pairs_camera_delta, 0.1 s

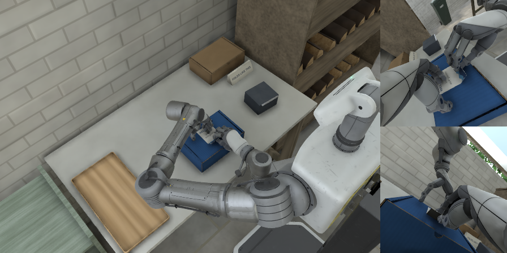R 118 52 1528, -45 -4 89, -47 -84 -28, 3, tips 17 42 133, 25 61 134, 7 62 134, -11 59 130. L 47 34 1554, 0 66 75, -76 49 -43, 57, tips 12 -13 134, 24 -87 135, 6 -86 134, -12 -89 132. Base. Camera 2173, -4 -59 -81

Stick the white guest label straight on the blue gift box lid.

R: position x=-1 y=-2 z=-2 grip=+12 thumb thumb_x=-1 thumb_y=-8 thumb_z=+0 index index_x=+0 index_y=+6 index_z=+0 middle middle_x=+0 middle_y=+6 middle_z=+0 ring ring_x=+0 ring_y=+8 ring_z=+1 | L: position x=-1 y=+6 z=+4 rotation rx=-0.9 ry=-0.3 rz=+0.3 grip=+2 thumb thumb_x=+0 thumb_y=+0 thumb_z=+0 index index_x=+0 index_y=+0 index_z=+0 middle middle_x=+0 middle_y=-4 middle_z=+2 ring ring_x=+0 ring_y=-1 ring_z=+0 | base forward=+0 left=+0 turn_left=+0.0
